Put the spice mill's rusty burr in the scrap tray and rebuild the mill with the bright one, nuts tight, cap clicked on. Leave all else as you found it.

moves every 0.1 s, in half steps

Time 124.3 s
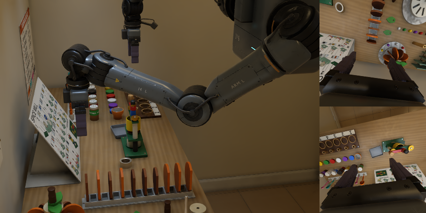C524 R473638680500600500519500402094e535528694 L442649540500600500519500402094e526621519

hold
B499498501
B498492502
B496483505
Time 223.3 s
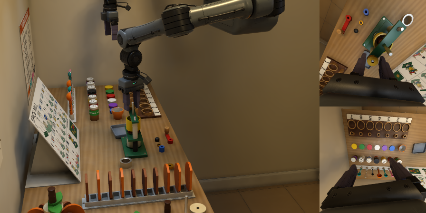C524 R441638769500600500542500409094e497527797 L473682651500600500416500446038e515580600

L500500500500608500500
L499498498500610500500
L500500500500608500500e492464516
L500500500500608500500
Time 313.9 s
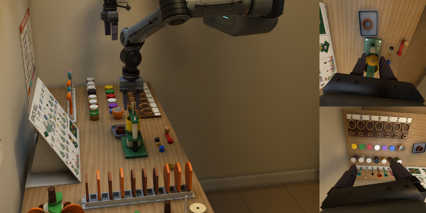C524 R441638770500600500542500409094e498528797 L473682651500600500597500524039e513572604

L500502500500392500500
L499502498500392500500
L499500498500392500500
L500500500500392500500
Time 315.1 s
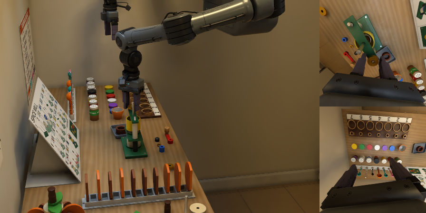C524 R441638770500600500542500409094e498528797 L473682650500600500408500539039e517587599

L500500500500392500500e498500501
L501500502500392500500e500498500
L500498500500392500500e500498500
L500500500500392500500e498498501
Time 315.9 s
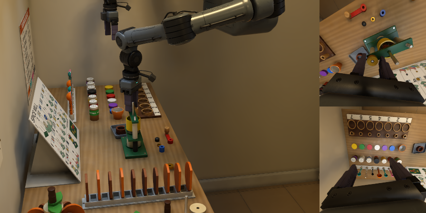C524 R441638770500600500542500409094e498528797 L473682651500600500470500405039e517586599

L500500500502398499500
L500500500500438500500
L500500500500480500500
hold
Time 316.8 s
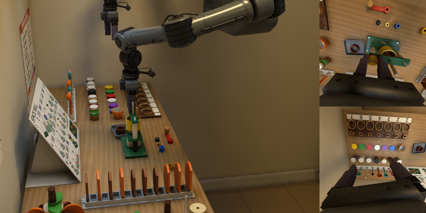C524 R441638770500600500542500409094e498528797 L473682651500600500518500402030e518589599

hold
hold
hold
L500500500500546500500
L500500500500592500500e491470505
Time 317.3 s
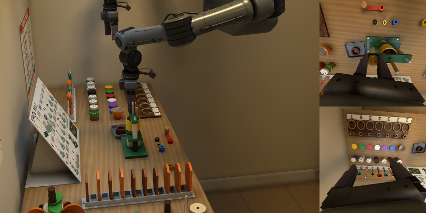C524 R441638769500600500542500409094e498528797 L473682651500600500494500400029e517588599

L500502500500608500500
L502502499500608500500
L502502499500608500500
L502502499500610500500e490464510
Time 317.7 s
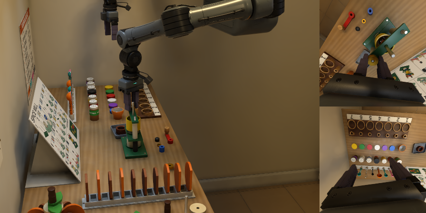C524 R441638770500600500542500409094e498528797 L473682651500600500429500429029e515581600

L502502499498608501500
L502500499498608501500
L500500497500608500500
L499502498500608500500e495460519
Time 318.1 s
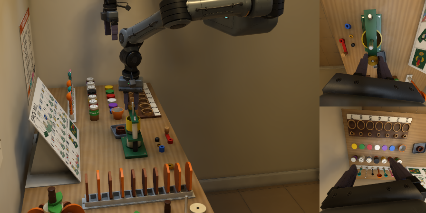C524 R441638770500600500542500409094e498528797 L473682651500600500400500505029e514574603

L499502498500608500500
L499502498498608501500
L499502498500608503500e497482510
L499502498501610502500e500496500
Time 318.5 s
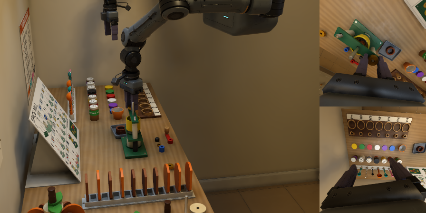C524 R441638770500600500542500409094e498528797 L473682651500600500445500583029e512567607

Re499500498 L499502498500610500500e500504497
Re500498500 L499502498500608500500e500502497
Re500500500 L499502498501608502500e500502497
L499502498501608502500e499502496
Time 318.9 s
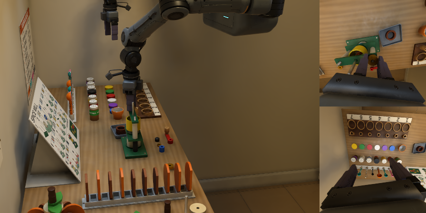C524 R441638770500600500542500409094e498528797 L473682651500600500525500597029e512567607

Re500498500 L499502498500608500500e502506496
L499500498500608500500e500504497
Re502500499 L500500500500608500500e500500500
L500500500500608500500e498498501
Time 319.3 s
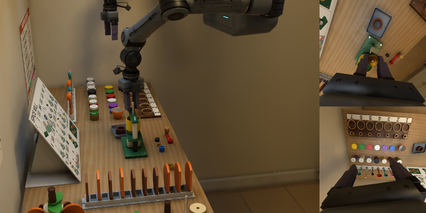C524 R441638770500600500542500409094e498528797 L473682651500600500583500556029e512567607

L500500500500610500500e498498501
L500500500500610500500e499502498
L500502500500608500500e498500501
Re501506504 L500500500500600500510e500498500
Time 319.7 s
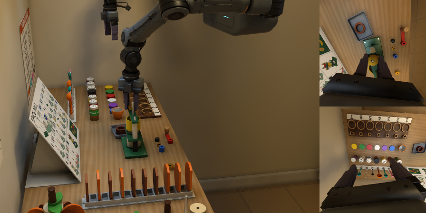C524 R441638769500600500542500409094e498527797 L473682651500600500594500467029e512567607

L500500500500562500509
L500500500500522500500
hold
hold
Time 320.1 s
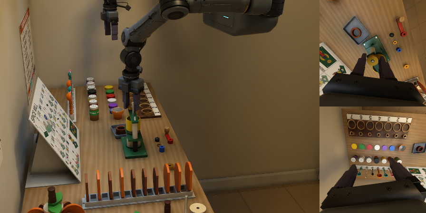C524 R441638769500600500542500409094e498528798 L473682650500600500586500450038e512566607

hold
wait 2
L500500500500454500500
L500500500500408500500
L500502500500392500500
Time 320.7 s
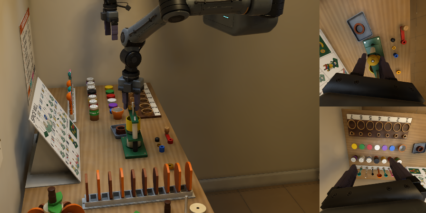C524 R441638770500600500542500409094e498528798 L473682651500600500596500472038e513570605

L500502500500390500500
L500500500500392500500
L500500500500392500500
L500500500500392500500
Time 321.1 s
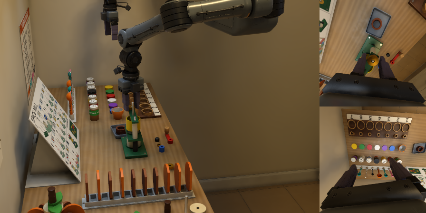C524 R441638770500600500542500409094e498528798 L473682651500600500579500561038e514578601

L500500500500392500500
L500500500500392500500
L500500500500392500500
L500500500500392500500
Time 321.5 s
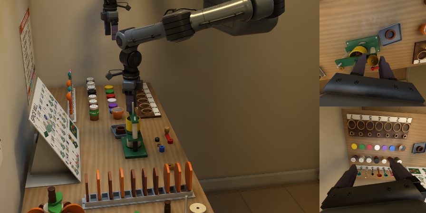C524 R441638769500600500542500409094e498528798 L473682651500600500508500600038e516585599

L500502500500390500500e503510498
L500502500500392500500e498500501
L498498501500392500500e498496501
L502500499500392500500e498498501
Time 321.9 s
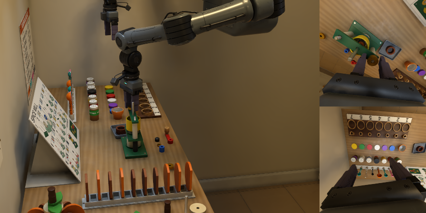C524 R441638770500600500542500409094e498528798 L473682651500600501431500573038e517587599

L500500500500392500500e502504499
L500500500499392498500e500500503
L500500500499392498500e500500503
L498500501500390500500e502500499
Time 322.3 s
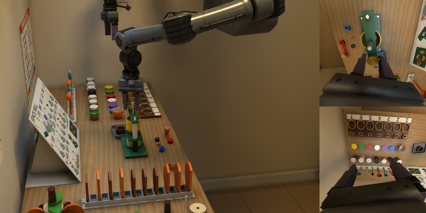C524 R441638770500600500542500409094e498528798 L473682651500600500400500499038e517587599

L502502499500390500500e500498500
L500500500500392500500e500500500
L498500501500392500500e500498500
L500500500500392500500e500500500
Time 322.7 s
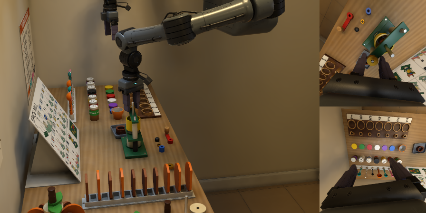C524 R441638770500600500542500409094e498528798 L473683651500600500434500425038e517587599

L500498500500392500500e500500500
L502500499500392500500
L500500500500398500500e506520498
L500500500500438500500
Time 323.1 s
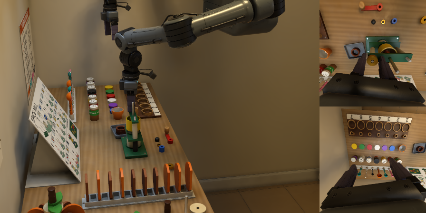C524 R441638769500600500542500409094e498528798 L473682650500600500509500400038e518589599

L500500500500478500500
hold
L501500502500500500462
hold
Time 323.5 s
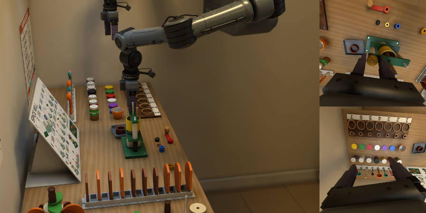C524 R441638769500600500542500409094e498528798 L473682650500600500519500402038e518590599

hold
hold
hold
hold
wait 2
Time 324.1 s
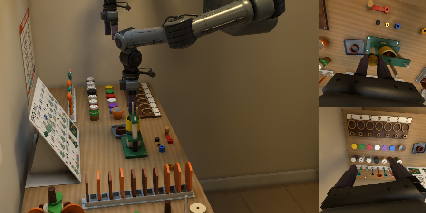C524 R441638770500600500542500409094e498528798 L473682651500600500519500402028e518590599

L499500498500548500500
L500500500500594500500
L500500500500606500500e491468505
L500500500500608500500
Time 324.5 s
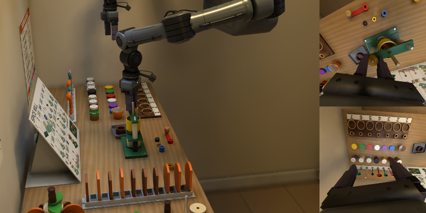C524 R441638769500600500542500409094e498528798 L473682651500600500455500411028e517586599

L500500500500608500500
L500500500500608500500
L500500500500610500500e490464510
L500500500500610500500
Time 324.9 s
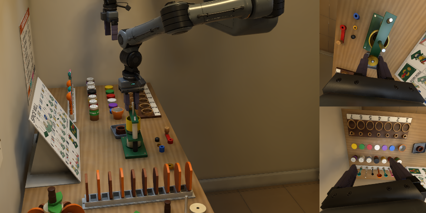C524 R441638769500600500542500409094e498528798 L473682651500600500407500464028e515579601

L500500500500608500500
L500500500500608500500e494464515
L500500500500608500500
L500500500498608501500
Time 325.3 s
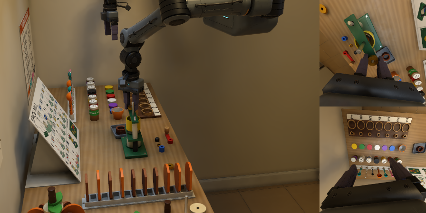C524 R441638770500600500542500409094e498528798 L473682651500600500416500554028e513571604

L500500500498608501500
L500500500500608500500e497482512
L500500500500608500500e497496502
L500500500500608500500e500502500
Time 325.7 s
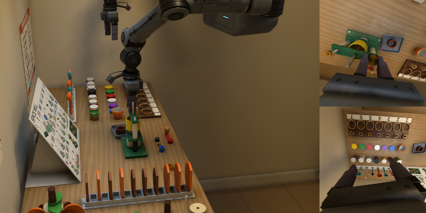C524 R441638769500600500542500409094e498528798 L473683651500600500483500599028e512567607

L500500500500608500500e499502498
Re501504502 L500500500500610500500e502504496
Re501500502 L500500500500610500500e500502497
L500500500500608500500e498498501
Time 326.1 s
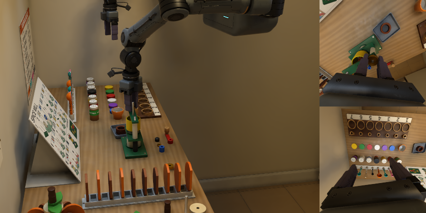C524 R441638770500600500542500409094e498528798 L473683651500600500562500578028e512568607

Re500500500 L500500500500608500500e500500500
L500500500500608500500e499502498
L500500500500610500500e498498501
Re498500501 L500500500500610500500e500496500
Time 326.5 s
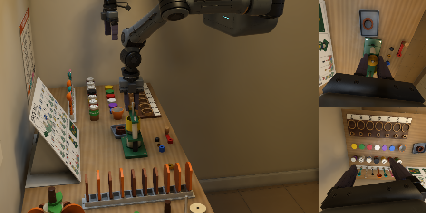C524 R441638769500600500542500409094e498529798 L473683651500600500600500507028e512567607

Re498500501 L499500498500608500500e500498500
L499500498500600500510
L499500498500562500500
L499500498500522500500
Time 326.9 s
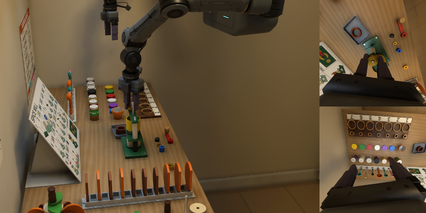C524 R441638770500600500542500409094e498529798 L473683651500600500587500450028e512565608

hold
hold
hold
L501500502
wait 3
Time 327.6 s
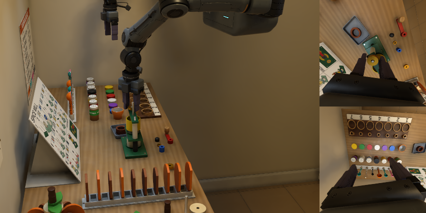C524 R441638769500600500542500409094e498529798 L473683650500600500587500450038e512565608

L500500500500458500500
L500500500500414500500
L500502500500400500500
L500500500500400500500
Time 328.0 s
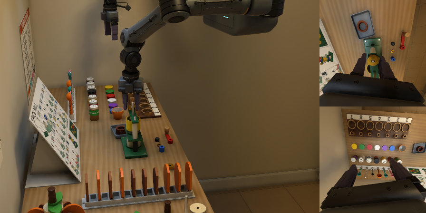C524 R441638769500600500542500409094e498529798 L473683651500600500600500499038e513570605

L500500500500400500500
L499500498500400500500
L500500500500402500500
L500500500500400500500
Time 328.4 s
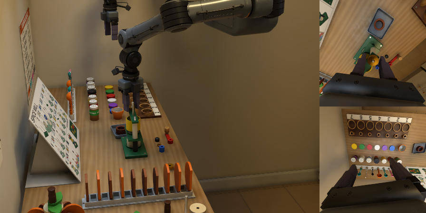C524 R441638770500600500542500409094e498529798 L473683650500600500572500569038e514577602

L500500500500400500500
L502500499500400500500
L502502499500400500500
L500502500500400500500
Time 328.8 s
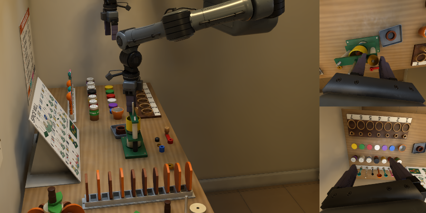C524 R441638769500600500542500409094e498529798 L473683650500600500513500599038e516585599

L500500500500400500500e503516500
L500500500500400500500e502506499
L500500500499400498500e500502503
L500500500499400498500e501502502
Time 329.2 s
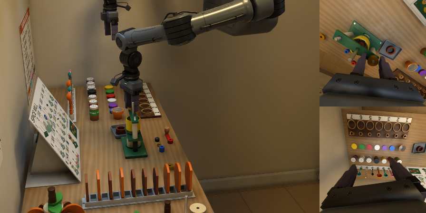C524 R441638769500600500542500409094e498529798 L473683650500600500433500574038e517587599

L498500501500400500500e500496500
L500500500500400500500
L500500500500400500500e500500500
L501500502500400500500e498494501
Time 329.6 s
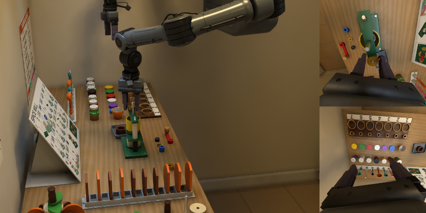C524 R441638770500600500542500409094e498529798 L473683650500600500400500507038e517587599

L500498500500400500500e497494502
L500500500500400500500e500504500
L500500500500400500500e500502500
L500500500500400500500e500496500
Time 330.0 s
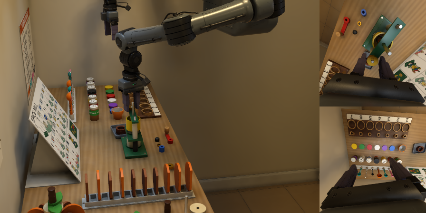C524 R441638769500600500542500409094e498529798 L473683650500600500418500443038e517587599

L500500500500400500500e500500500
L500502500500406500500e502504499
L500500500500442500500
hold
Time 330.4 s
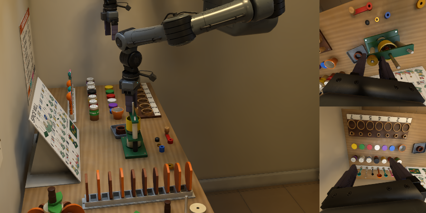C524 R441638769500600500542500409094e498529798 L473683650500600500476500403038e517587599

L500500500500498500500
L500500500500500500462
L500500500
hold
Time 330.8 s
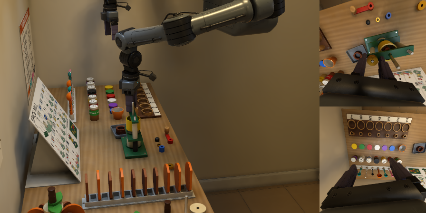C524 R441638770500600500542500409094e498529798 L473683651500600500477500403030e517588599

hold
hold
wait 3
L500500500500544500500
L500500500500588500500e494472502
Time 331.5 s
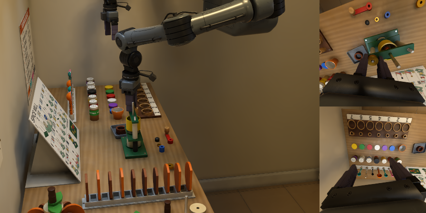C524 R441638770500600500542500409094e498529798 L473683651500600500473500404029e517587599

L500500500500602500500
L500500500500602500500
L500500500500602500500e490468510
L500500500500602500500
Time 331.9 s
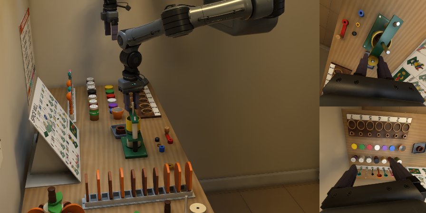C524 R441638770500600500542500409094e498529798 L473683651500600500413500450029e515580601

L500500500500602500500
L499500498500602500500
L499500498500604500500e494464515
L499500498500604500500
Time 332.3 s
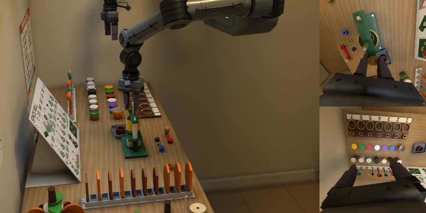C524 R441638770500600500542500409094e498529798 L473683651500600500407500536029e513573604

L499500498498602501500
L499500498498602501500
Re500500500 L499500498498602501500e497486510
L499500498500602500500e498500501
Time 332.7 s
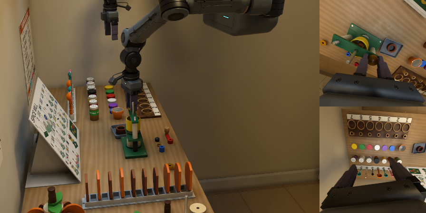C524 R441638770500600500542500409094e498529798 L473683651500600500451500587029e512567607

L499500498500604500500e499504498
Re500502500 L499500498500604500500e500502497
L499500498500602500500e498500501
Re502498499 L499500498501602502500e500498500
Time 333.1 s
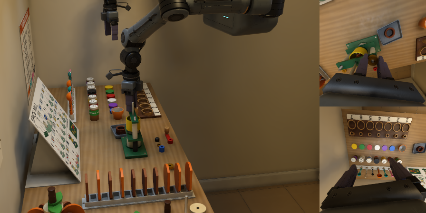C524 R441638770500600500542500409094e498529798 L473683651500600500528500596029e512568607

L500500500501602502500e500498497
L500500500500604500500e499504498
Re500502500 L500500500500604500500e500500500
L500500500500604500500e498498501
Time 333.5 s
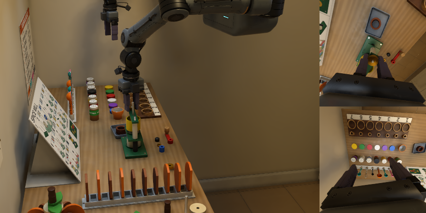C524 R441638770500600500542500409094e498528798 L473683651500600500592500540029e512568607

L500500500500604500500e498500501
L500500500500600500500e498498501
L500500500500562500500
L500500500500522500500
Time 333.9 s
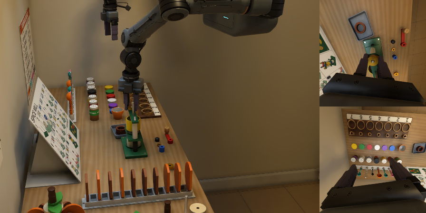C524 R441638769500600500542500409094e498529798 L473683651500600500598500479029e512567607

hold
hold
L500500500500502500514
hold
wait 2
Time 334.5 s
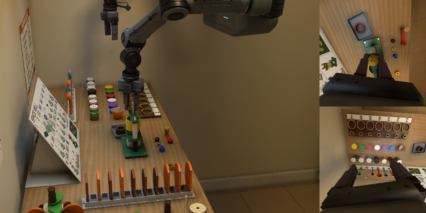C524 R441638770500600500542500409094e498529798 L473683651500600500597500476028e512567607

hold
hold
L500498500
L500486500
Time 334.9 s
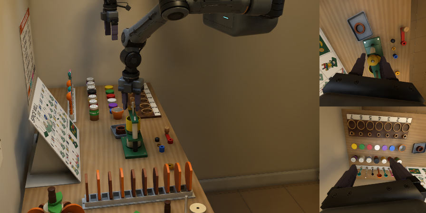C524 R441638770500600500542500409094e498529798 L473682651500600500597500475042e512567607

L500468500
L504446495500490500500
L510430487500478500500
L522436470500474500500
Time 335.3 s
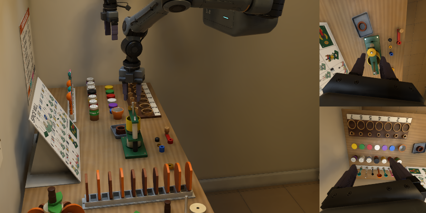C524 R441638770500600500542500409094e498529798 L474670648500600500599500486042e514560603

L534454456500472500500
L548476438500470500500
L556492426500466500500
L561498422500464497500
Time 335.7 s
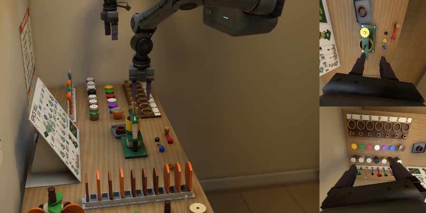C524 R441638769500600500542500409094e498529798 L484665636499600500600501507042e521555586

L561502422500464497500
L560508421500464500500
L561516422500466500500
L559530426499466498500
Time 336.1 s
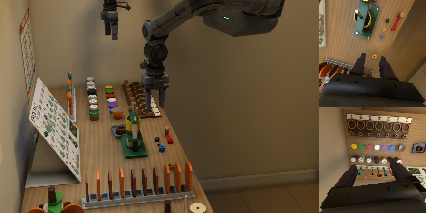C524 R441638769500600500542500409094e498529798 L499668616500600500593500537042e533556569

L554542430499464498500
L548556438500464500500e553552448
L541568445500464500500e550566454
L534582459500464500500
